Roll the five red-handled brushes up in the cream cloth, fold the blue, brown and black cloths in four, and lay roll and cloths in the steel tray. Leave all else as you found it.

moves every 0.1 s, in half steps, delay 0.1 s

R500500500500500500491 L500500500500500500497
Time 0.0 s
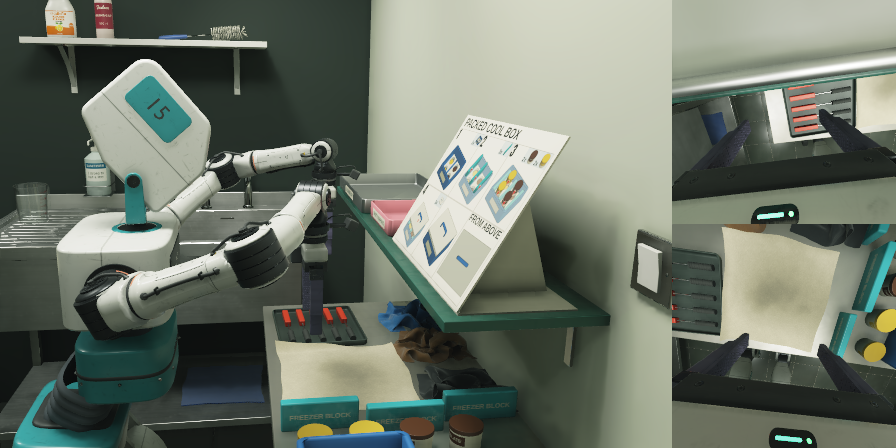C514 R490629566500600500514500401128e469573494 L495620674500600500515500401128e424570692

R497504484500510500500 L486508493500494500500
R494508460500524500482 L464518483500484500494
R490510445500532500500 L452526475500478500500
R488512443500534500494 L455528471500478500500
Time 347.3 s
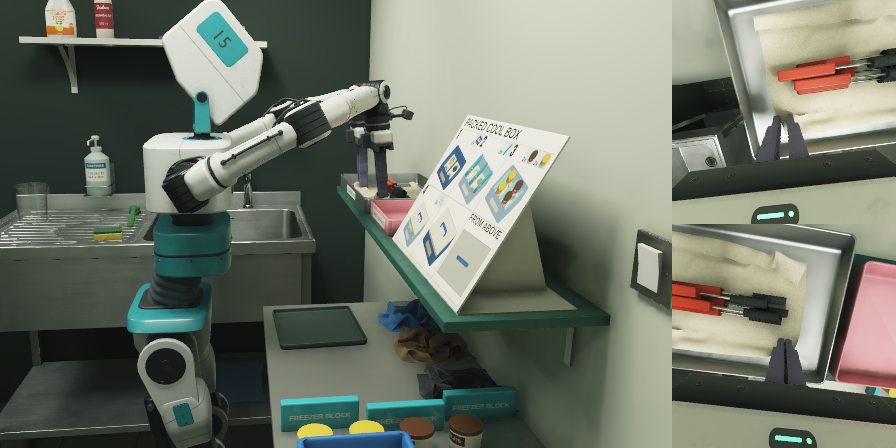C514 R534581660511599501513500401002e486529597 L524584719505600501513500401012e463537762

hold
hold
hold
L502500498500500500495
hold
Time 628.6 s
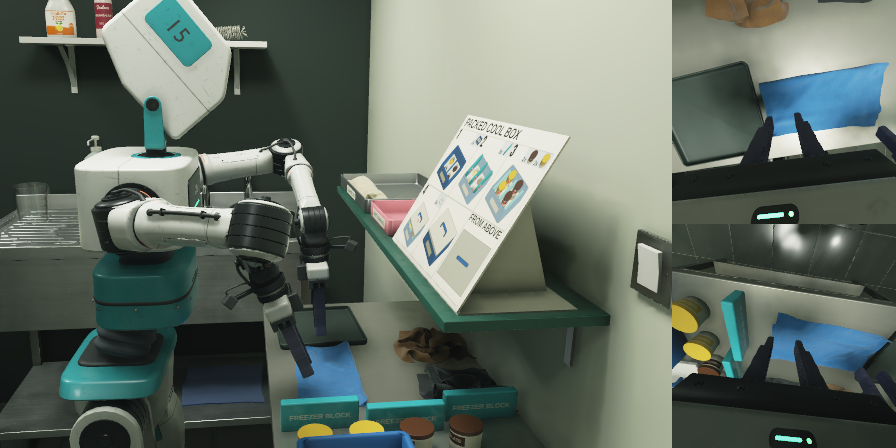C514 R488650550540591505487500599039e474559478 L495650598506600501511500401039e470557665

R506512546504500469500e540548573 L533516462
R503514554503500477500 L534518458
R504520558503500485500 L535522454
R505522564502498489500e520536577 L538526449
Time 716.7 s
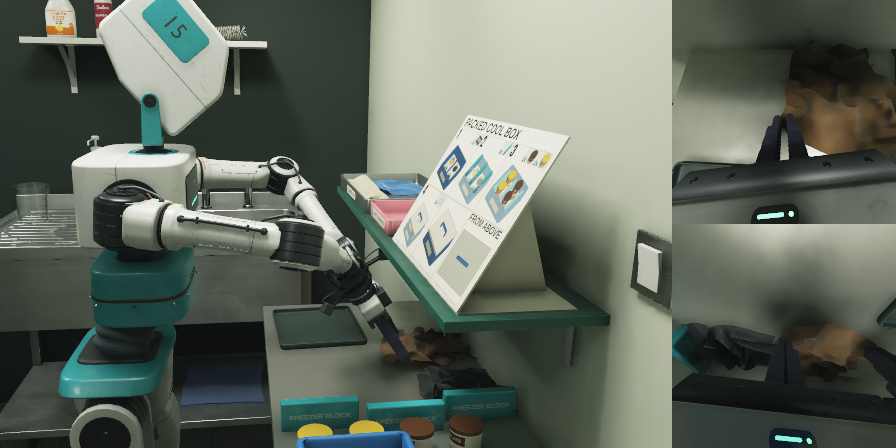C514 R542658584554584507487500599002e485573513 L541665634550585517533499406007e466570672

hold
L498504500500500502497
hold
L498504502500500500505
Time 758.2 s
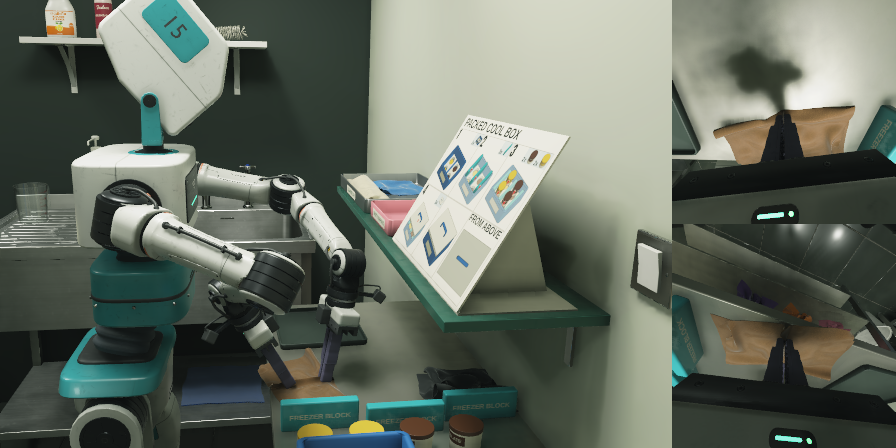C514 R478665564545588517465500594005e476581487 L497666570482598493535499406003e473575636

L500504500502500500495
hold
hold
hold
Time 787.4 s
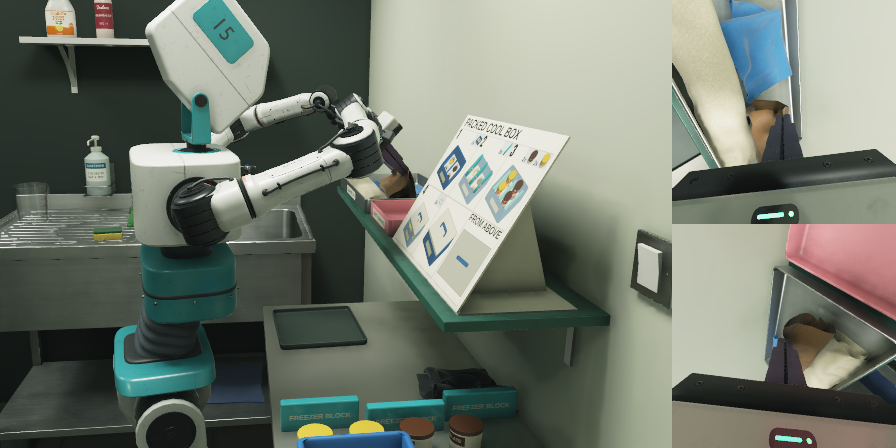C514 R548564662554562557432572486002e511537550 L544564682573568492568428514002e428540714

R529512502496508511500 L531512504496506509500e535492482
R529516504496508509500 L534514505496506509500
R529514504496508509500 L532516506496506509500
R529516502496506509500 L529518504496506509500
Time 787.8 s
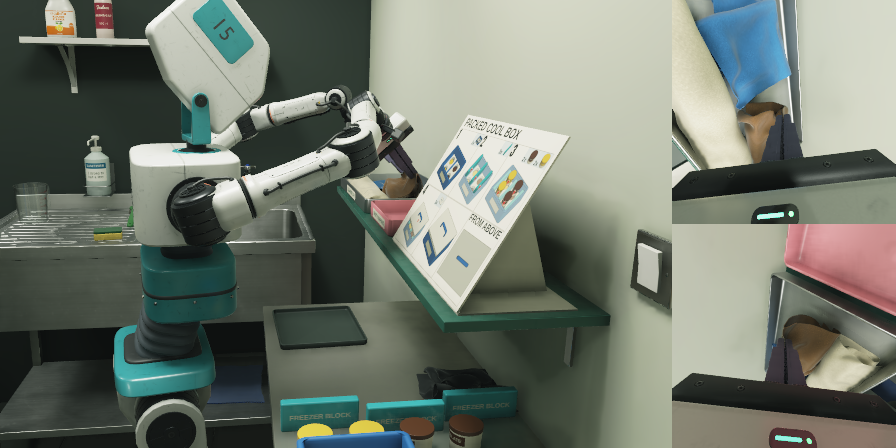C514 R554567663552568552426566487002e510539556 L551567683568572487573433513002e436539710

R527518502498504509500 L529518504498504509500
R527520502498504509500 L527520504500504508500
R525522503497504507500 L526522505499502506500
R523522501499502506500 L524522505497502507500
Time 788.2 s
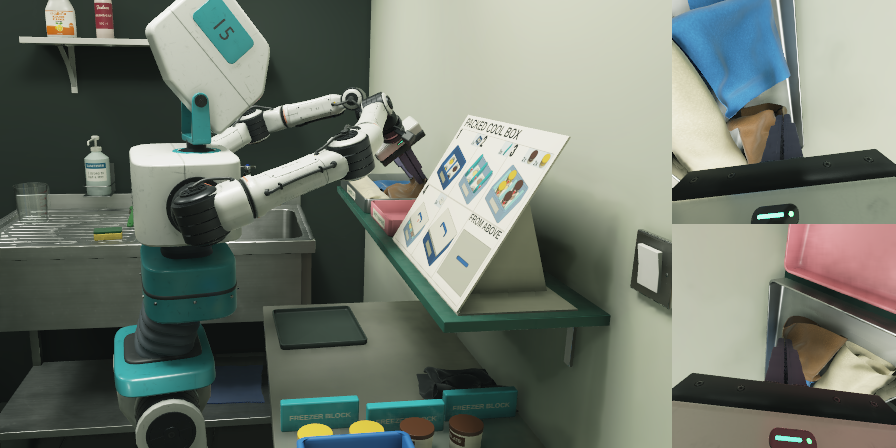C514 R561571664549573548421560489002e508541563 L558572684561577482579440511002e446541705

R521520502499502506500 L521520504497502507500
R518518500497504507500 L519518502499502506500
R513518501 L513518501499500504500
R510516500 L509516502
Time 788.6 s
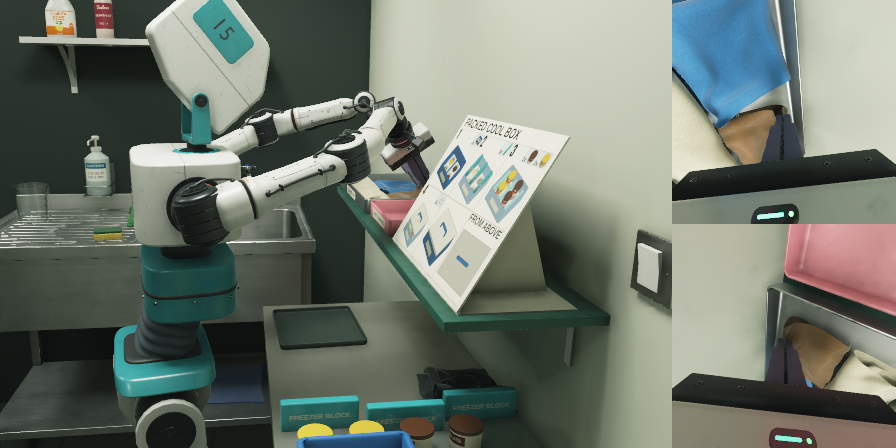C514 R565575665546576546418556489002e507543566 L562575684558579480582443510002e451542702

R510514500500500502500 L509514502500500502500
R510514500 L509514502
R506514501 L509514502
R506512501 L507512503
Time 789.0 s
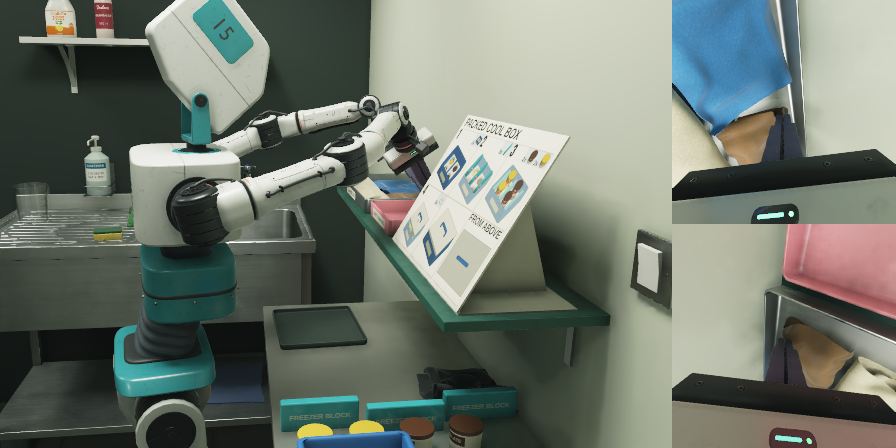C514 R567578665545576546417555490002e506545567 L564579684556580479583445511002e454543700

R504508499498500500500 L504508501500500502500
R504506499498500502500 L502506502
R502504500 L502504502
hold
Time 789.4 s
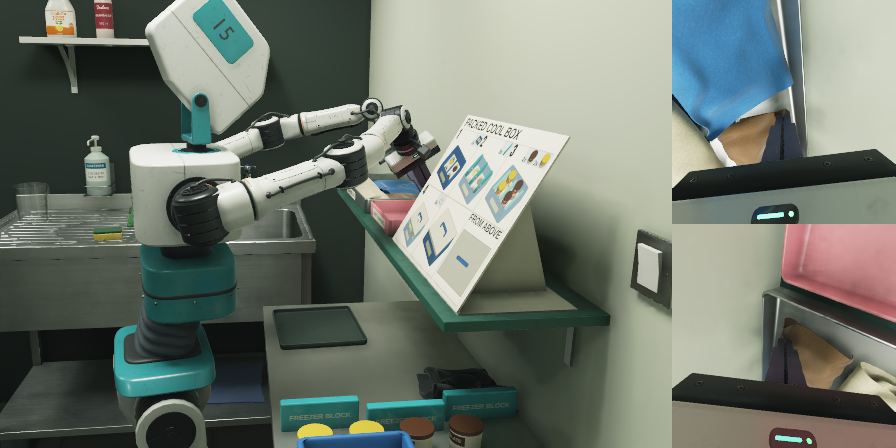C514 R568580665545577546417555489002e506546568 L566581685556580479583445511002e455544699

hold
hold
R506502499 L504502501
R510502500 L509504502
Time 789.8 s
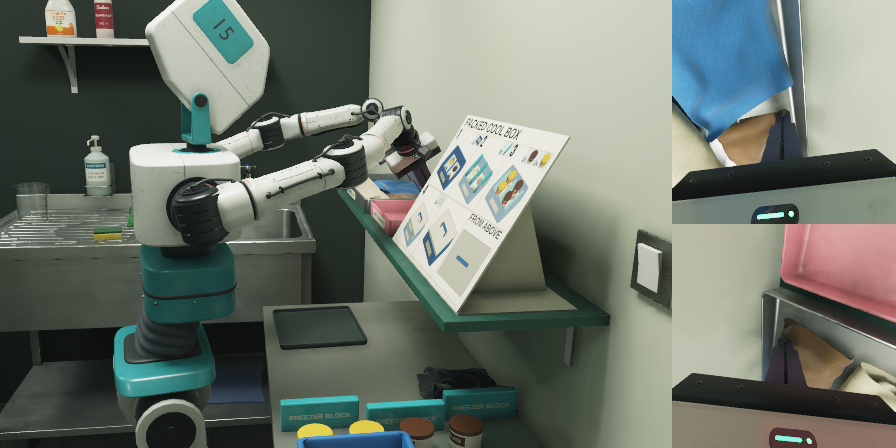C514 R568581665544577546417555489002e506546568 L566581685556580479583445511002e455544699

R510504500500500498500 L511504502
R510502500500500498510 L509504502500500498510
R508502500500500500505 L506502501500500498505
R502500502500500500508 L502500502500498500508
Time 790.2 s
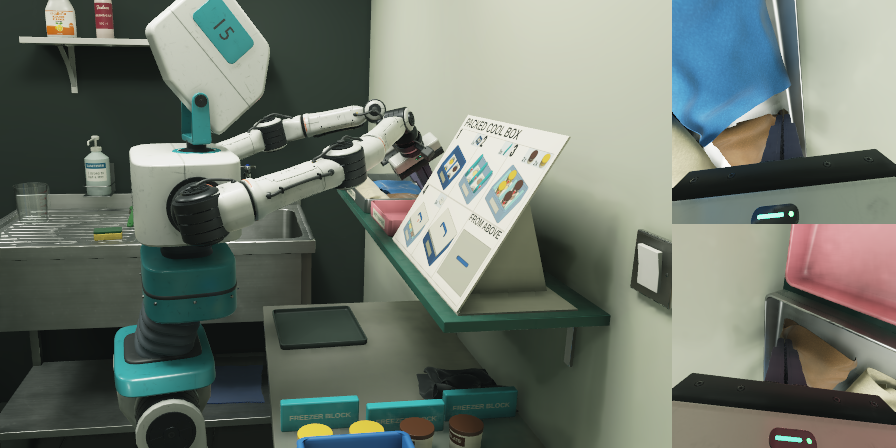C514 R570581665545577546417555489002e506547569 L568582685556580479583445511002e457545698

R500500500
hold
hold
hold
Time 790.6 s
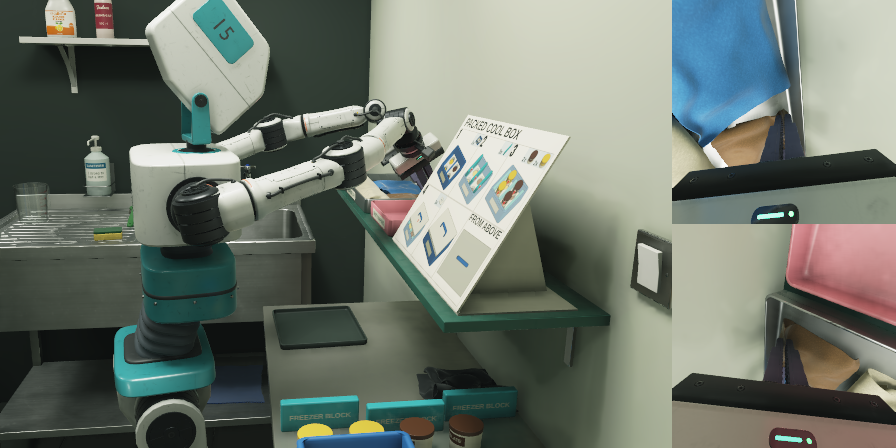C514 R570581665545577546417555489010e505547569 L568582685556580480583445511010e457545698

R500500500500500500497 L500500500500500500497
hold
hold
L500500500500500500506
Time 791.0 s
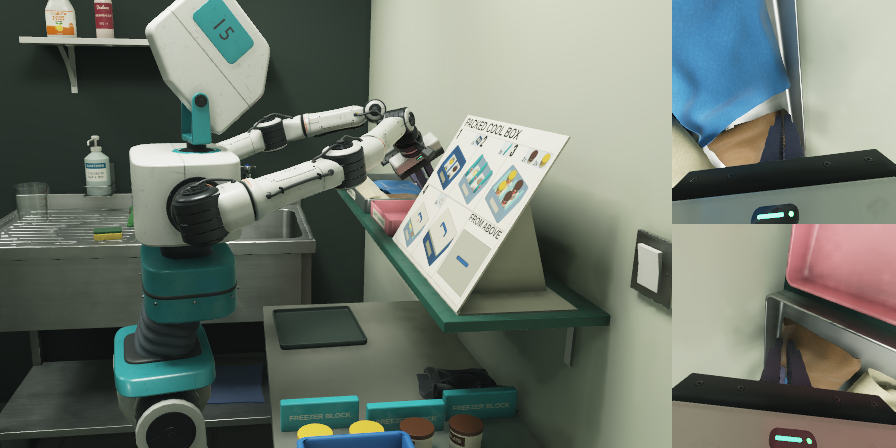C514 R570581665545577546417555489010e505547569 L568582685556580480583445511004e457545698

hold
R500500500500500500505
hold
hold
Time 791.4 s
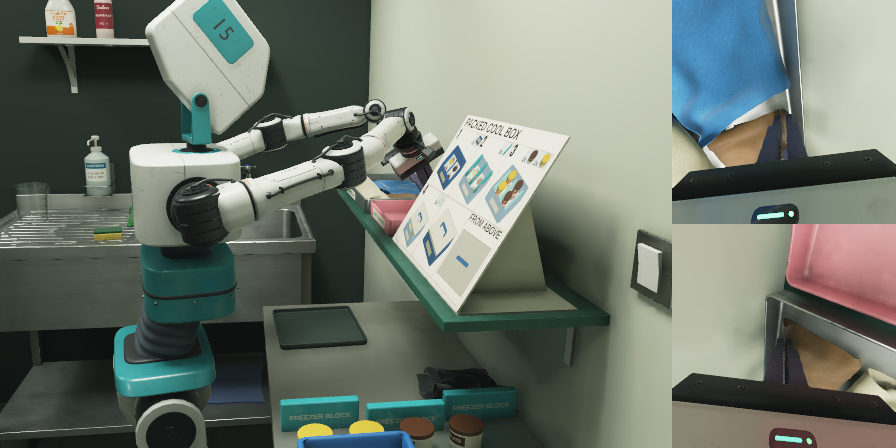C514 R570581665545577546417555489004e505547569 L568582685556580480583445511010e457545698

L500500500500500500497
hold
L500500500500500500509
hold
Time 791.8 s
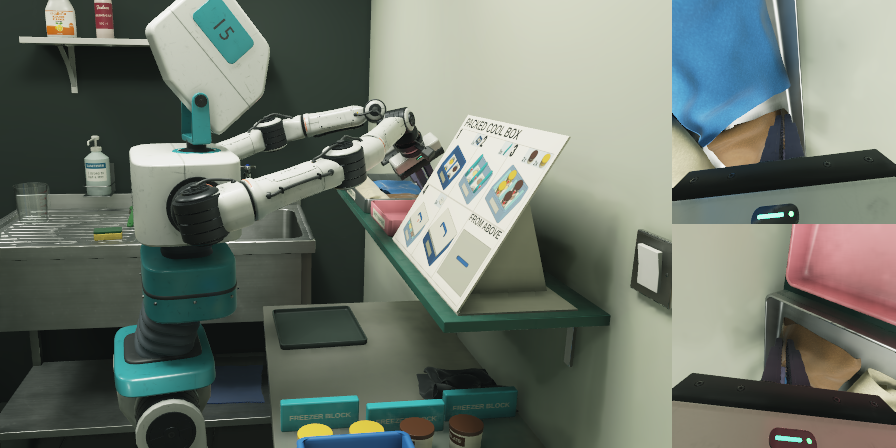C514 R570581665545577546417555489009e505547569 L568582685556580480583445511004e457545698

hold
hold
hold
R500500500500500500506 L500500500500500500505
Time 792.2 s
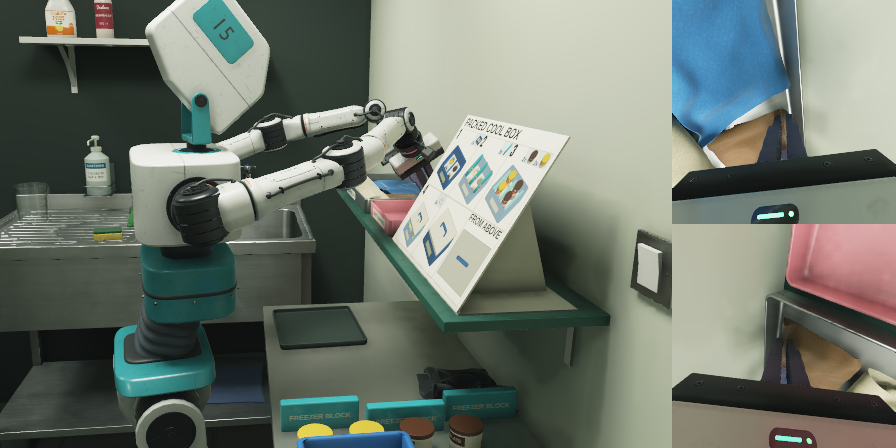C514 R570581665545577546417555489009e505547569 L568582685556580480583445511009e457545698

hold
R502500500 L502500500
hold
L500502500
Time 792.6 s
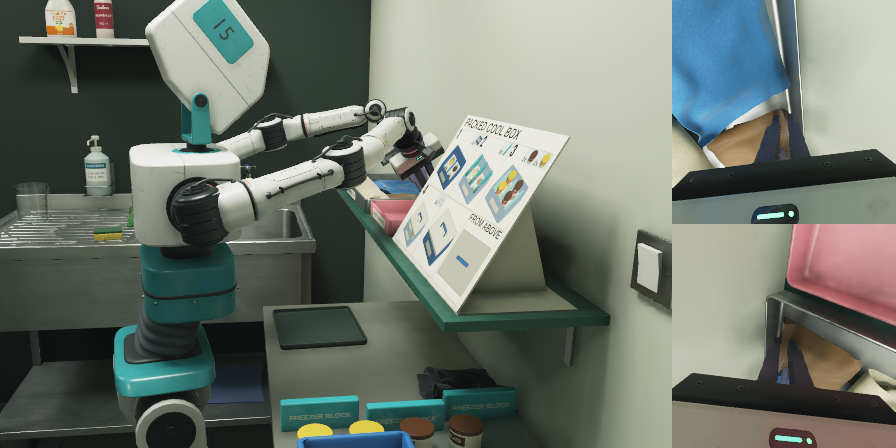C514 R570581665545577546417555489015e505547569 L568582685556580480583445511014e457545698

hold
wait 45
L502498500
R502498502 L504496501
R504496501 L504496501
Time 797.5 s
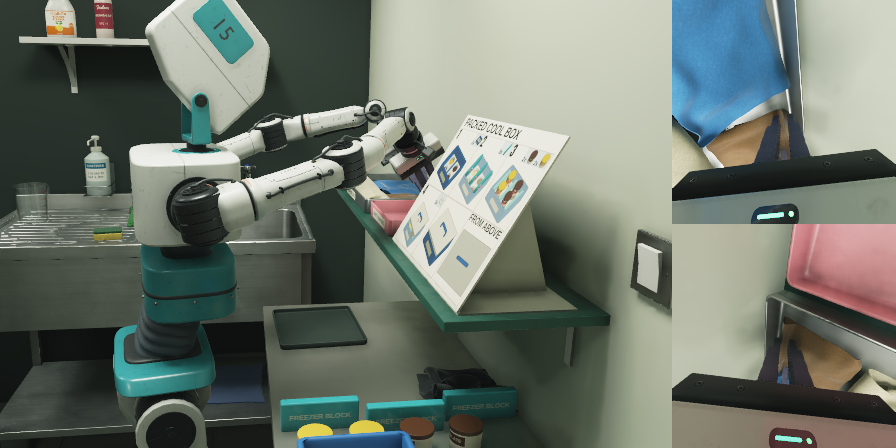C514 R570581665545577546417555489015e505547570 L568582685556580480583445511014e457545697

R502492502 L502494500
R498488500500500498500 L498488498502502498500
R492482500501500496500 L493482497
R487474499 L487476499501500496500
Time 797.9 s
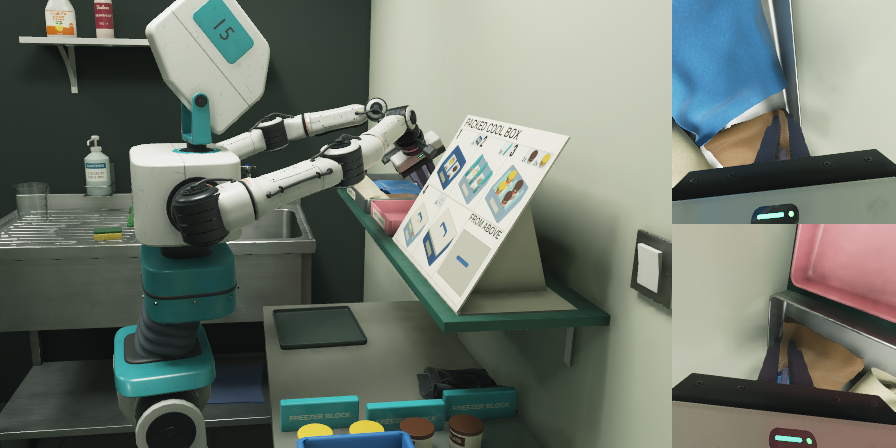C514 R571580665545576546418555489015e505546571 L569580685557580480582444511014e457544697

R485470497501500496500 L484470499
R479466498 L480466500499500496500
R477466497500500498503 L477464497499500496503
R473460496500500498500 L473460496
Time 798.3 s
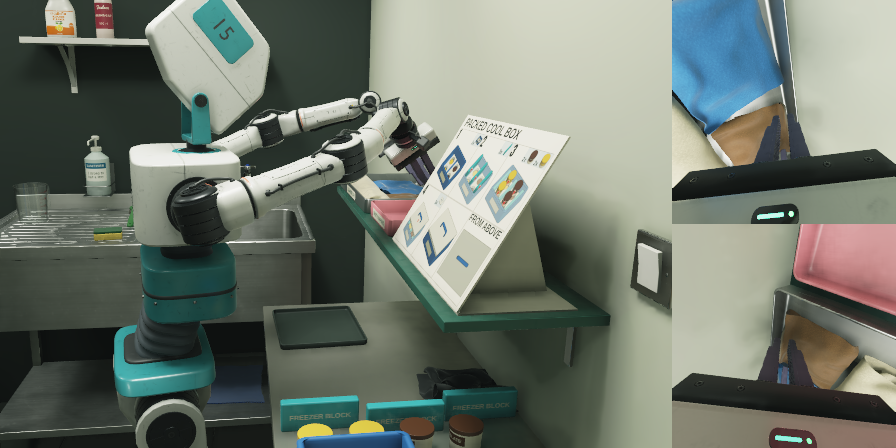C514 R567573665548575547419558489015e506543567 L565574685559578480581442510014e453542700

R469456496500500500505 L468456494500500500505
R464452495500500500500 L464452495
R460454496500500500503 L462452496500500500503
R465458497 L466458495
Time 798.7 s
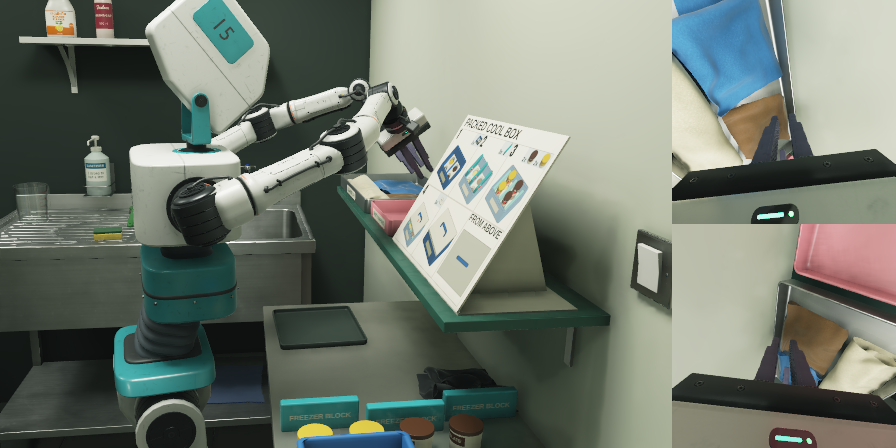C514 R561564664548574546420559490020e505537565 L558565684560578480580441510019e448538703

R474468495 L473468498e480480504
R487484497 L485484499
hold
R500500502
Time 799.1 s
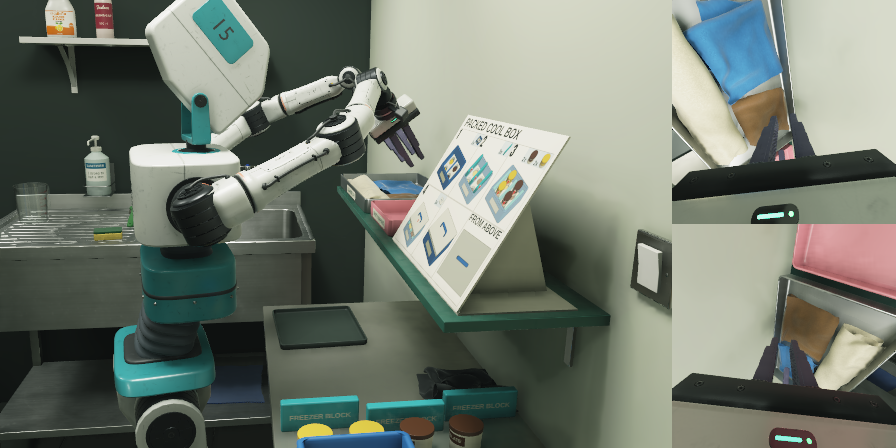C514 R555557663549574546420559490023e504533564 L553557683560578480580441510022e443534704

L500500500
hold
hold
hold
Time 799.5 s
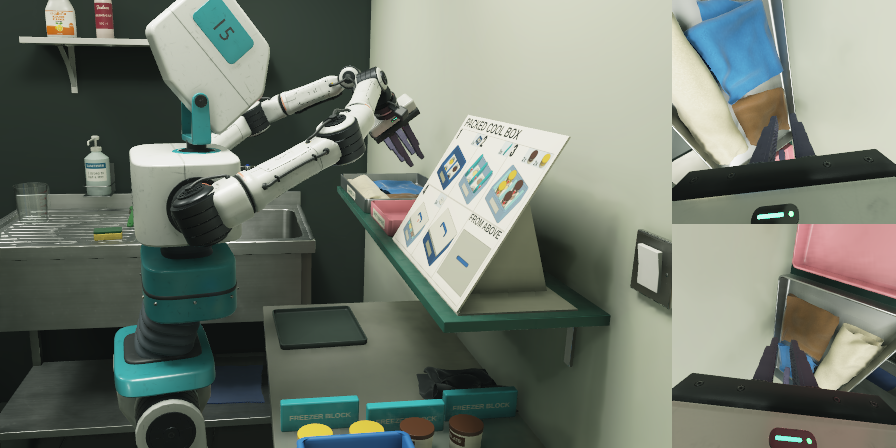C514 R555557663548574547420559490023e503533564 L553557683560578480580441510022e443534704

L500500500
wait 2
B496500495
B487500481
R499494496 L499492496 B475501463
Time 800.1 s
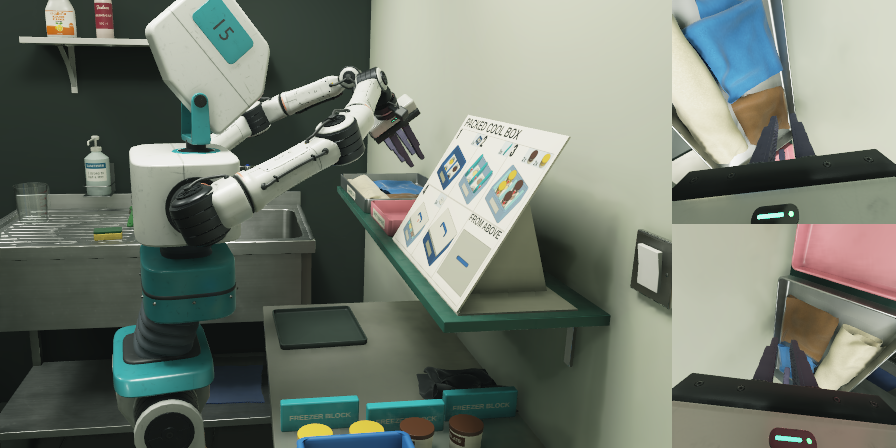C514 R555557660549574545419559491023e501533561 L553558680559578479580441509022e444534703

B465502450
L496494493 B461502445
R498498498 B464501449
L502502502 B473501461
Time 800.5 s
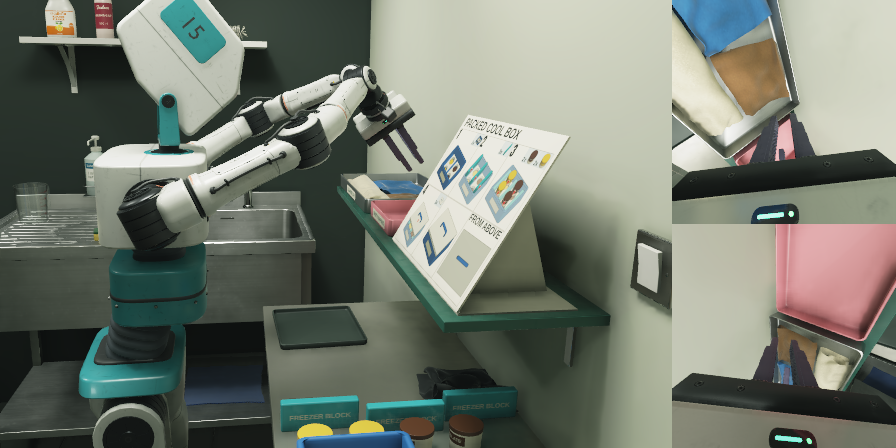C514 R550556635555574538419559503023e486533548 L551556655556578471581441497022e447534694

R503504504 L505502503 B486501480
L503502505
R504510507 L502510508
L501508504
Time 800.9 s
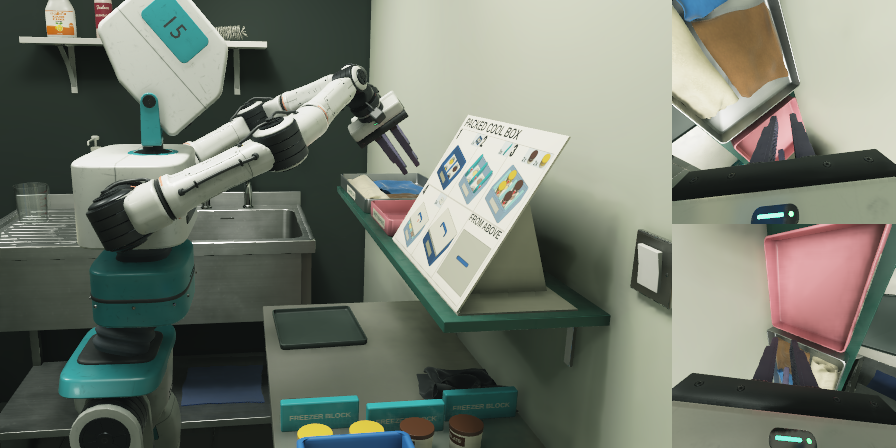C514 R547556626557574535419559507023e476533540 L549557646554578468580441493022e448534689

hold
hold
hold
hold
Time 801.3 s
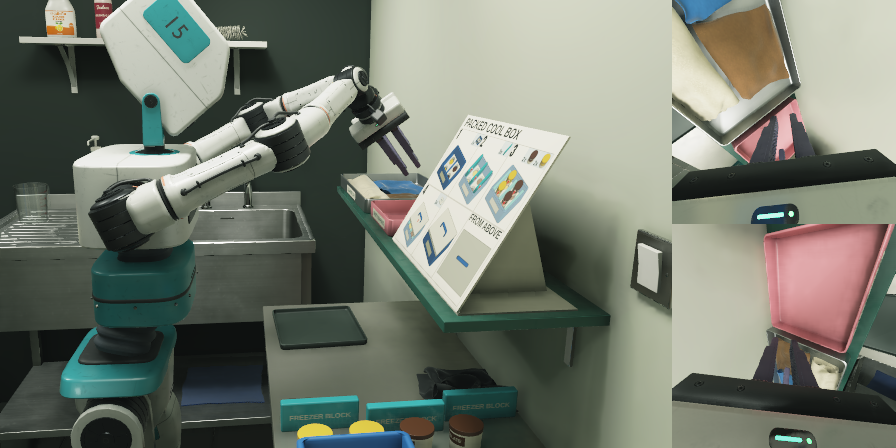C514 R548557627557574535419559507023e477533540 L550557646554578468580441493022e447534690

R487498488505504503500 L491496498508502500500
R473496477508508507503 L481496496518506500503
R463496469509510506500 L472496492523506501500
R459500468508510509500 L470500492521506502505
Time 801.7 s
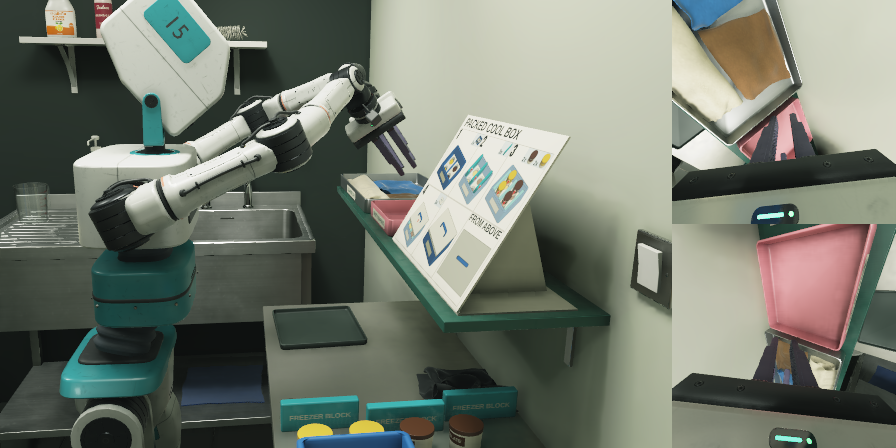C514 R544556624556574536418556512023e477533536 L547557646553580473580442486022e447533690

R456502464508510509500 L466500493521506502500
R453500461508508509500 L464500493521506502500
R450500455508508509500 L461498492520506500500
R448500456510510508503 L459498490521506502503
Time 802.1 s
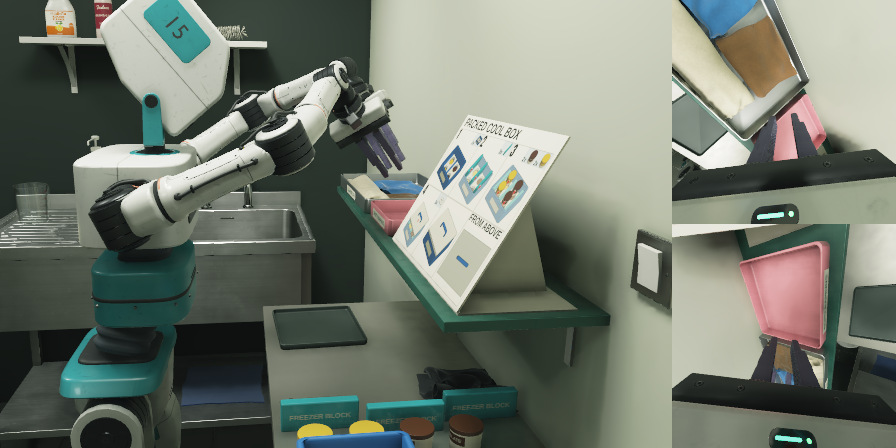C514 R534556615555575537416551522026e479532524 L539557644552584484580446474027e445529689

R446500456510510508500 L460500492521506502500
R447500454508510509500 L461500490521506502500
R449500453508510509500 L461500490521506502500
R454500455508510509503 L461500488521506502504
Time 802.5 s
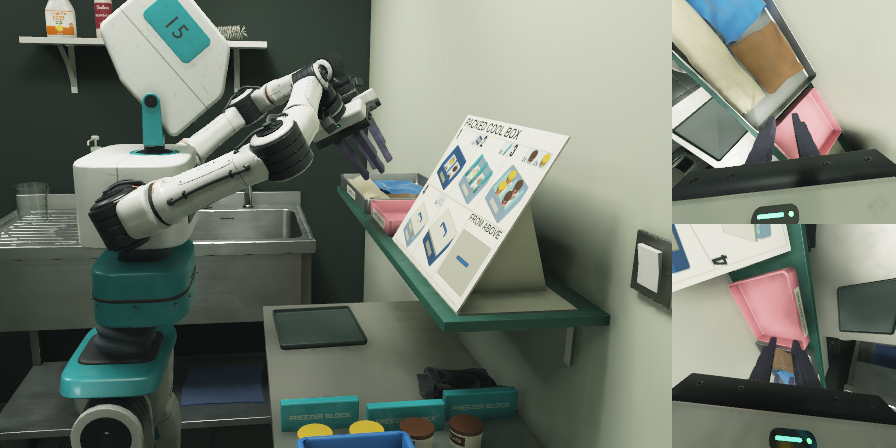C514 R523556605554575538416544532029e478532511 L531556642551586495579452462030e442526689

R458500454508508509500 L463500489521506502500
R462502455508510511500 L467500489519506502500
R464504456506514511500 L467502487517512505500e494482489
R466510456502516512500 L467504487516518509500e494484491
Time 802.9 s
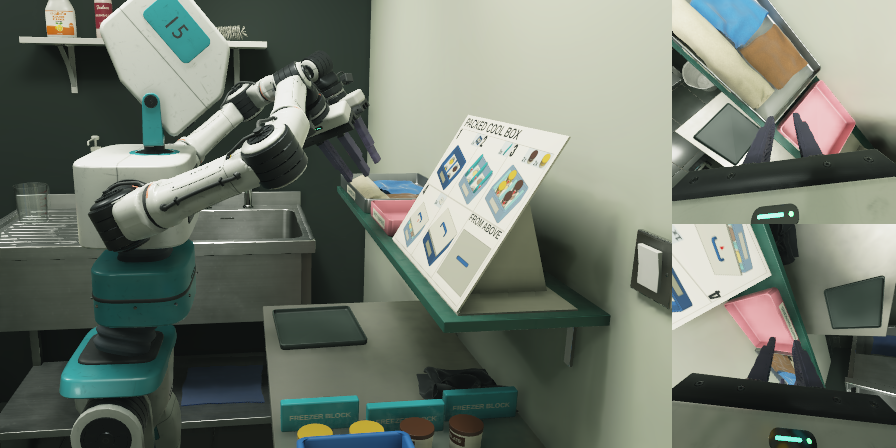C514 R514556595552576539416536541032e476533500 L523556639550587506577459451034e441522688

R468516456502518512500 L466510485512520510500
R468526454502520512500 L468514482512518510500
R469534449502520512500 L467518478514518509500
R469540449502520512500 L466520476514520509500
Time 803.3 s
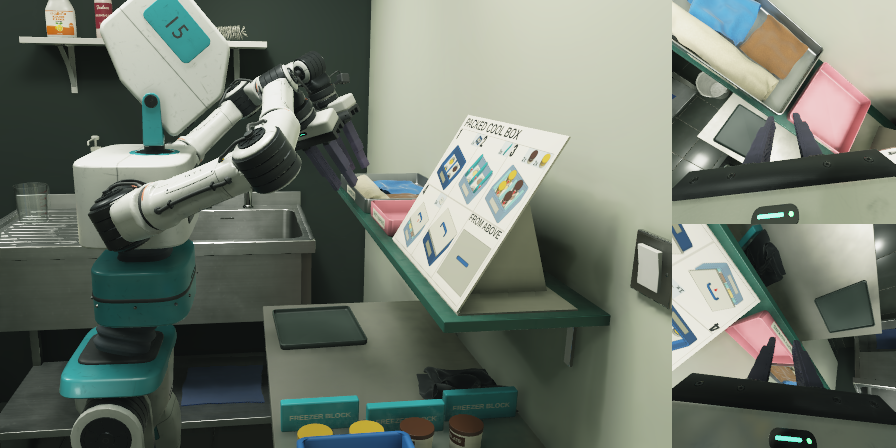C514 R507561585551579534420529553032e474533493 L516559636545589508572470437034e440520687

R469544449502518512500 L466524476512520510500
R471548451502518512500 L468526476512520510500
R476550452502520512500 L472528473512520510500
R478552454502520512500 L474530473515520511500
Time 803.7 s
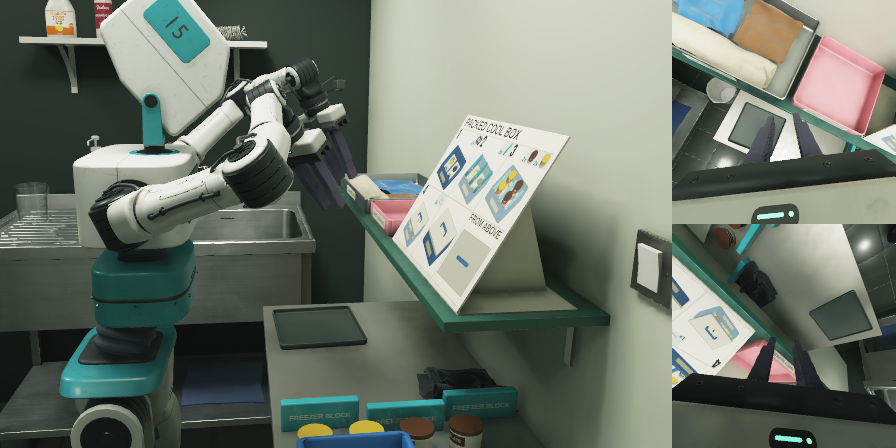C514 R500571574549582529427521565032e471537484 L508564630540591511562482424034e441520685

R480552455502520512500 L478532474514518509500
R485552456502518512500 L484534473512518510500
R492552461502518512500 L490534473512520510500
R497550464502518512500e487518476 L495534477512520510500
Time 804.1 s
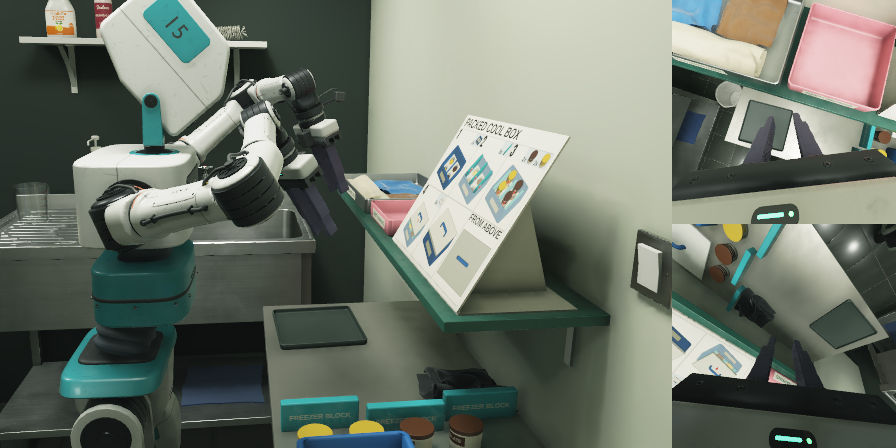C514 R497582564546586524436513576032e469543476 L504571624535592515552494415034e445520681

R501548467502518508500 L499536476509516504500
R504548469501516504500 L501538475504512499500
R506550470501514504500 L503540475501512496500e509508494
R508552472501514504500 L504544473499512496500e511508494
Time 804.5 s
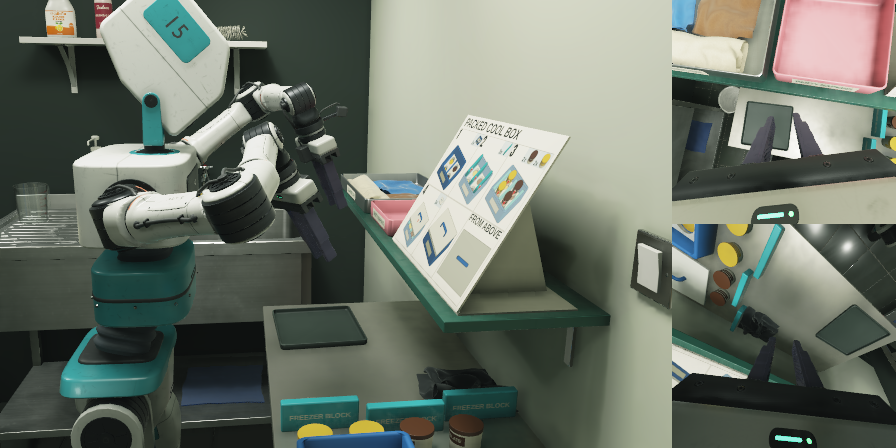C514 R497593557544588519445509583032e466547471 L504579619535592516542500409034e449521677

R510554471503514504500 L504548471499510496500
R510556471503514504500 L504554471502510498500
R511556473503514504500 L504558471502512498500
R513556475501514504500 L506558468499512496500
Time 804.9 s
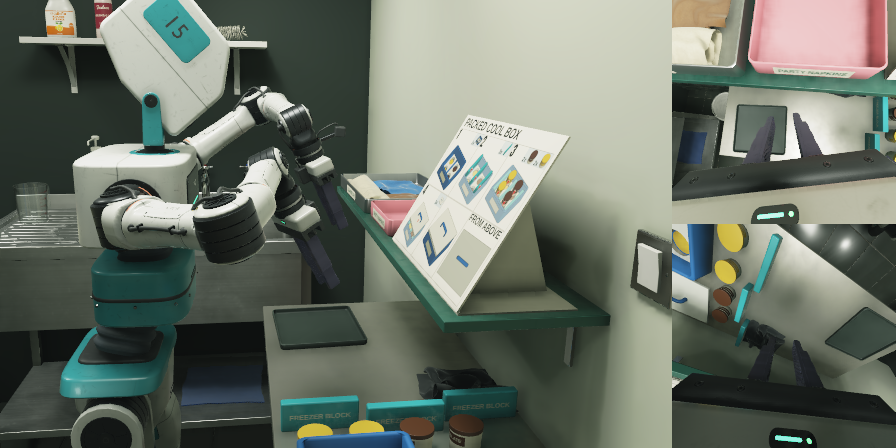C514 R500606550543589516456505589032e463556465 L505592612539591514533500405034e454525673

R514556477501514504500 L506558470499512496500
R514556477503514504500 L504560471502512498500
R514554477503514504500 L504562471502512498500
R516552480503514504500 L506560468499512496500
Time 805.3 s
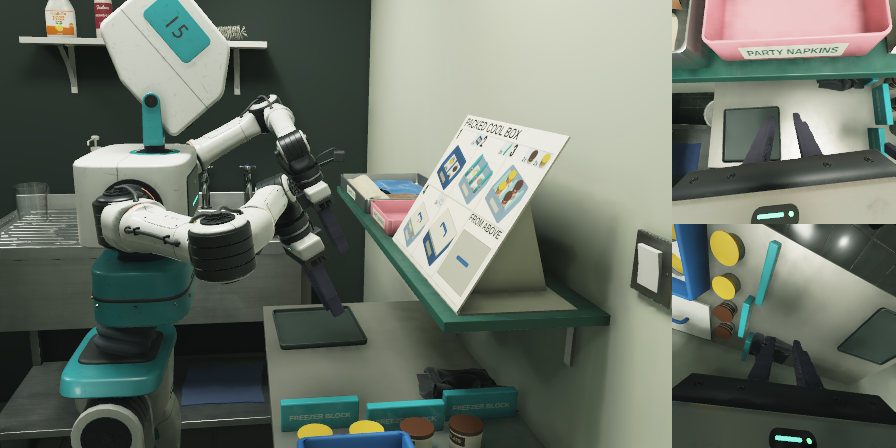C514 R502617546542590513464503593032e461560463 L506603606542590511525500403034e458529671

R517550482501514504500e497514496 L506560472499512496500e518520478
R517546484501514504500 L504558473501512496500
R518542486503514504500 L505556474501512496500
R518540488502514502500 L505554476499510496500
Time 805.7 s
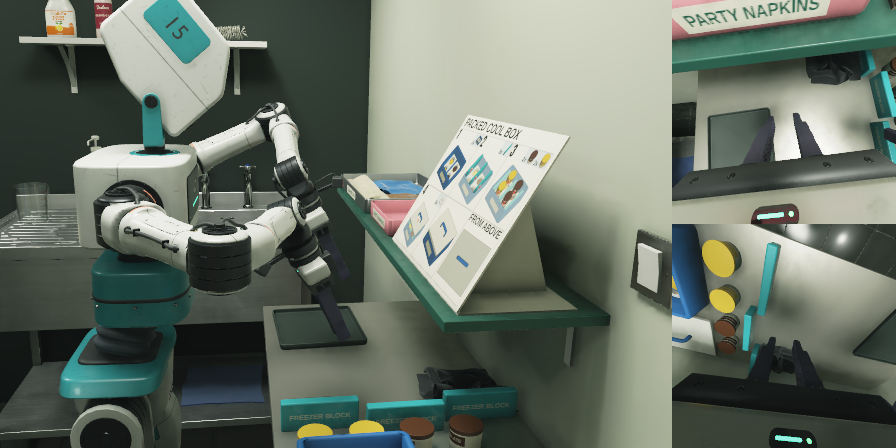C514 R506628542540591510474501597032e460564462 L508616600545589508516500401034e462533666

R522538489502510498500 L514554477499506496500
R527536494501506494500 L520556479501502496500
R537534492502504491500 L532556479501500494500
R544532495502502489500 L545558480501500494500
